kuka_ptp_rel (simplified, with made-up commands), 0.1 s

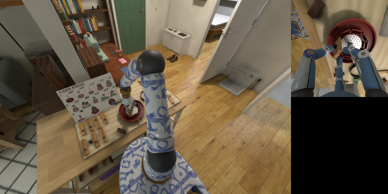R joints 26 36 23 112 -23 37 48, 483 -56 155, -1 0 -100, 80 -59 -1, 28, tips 0 -27 147, 16 10 147, -18 10 147. Torso joints 592. Base. Camera 5 108 853, 55 -36 -75, -55 -83 0

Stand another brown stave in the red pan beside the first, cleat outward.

PTP_REL {A1 0.32, A2 -1.20, A3 0.62, A4 -0.15, A5 0.82, A6 1.32, A7 -0.48}
GRIP(44.5)
SET_thumb({thumb_x 0.0, thumb_y 4.1, thumb_z -5.0})
SET_middle({middle_x 4.9, middle_y -2.9, middle_z -7.1})
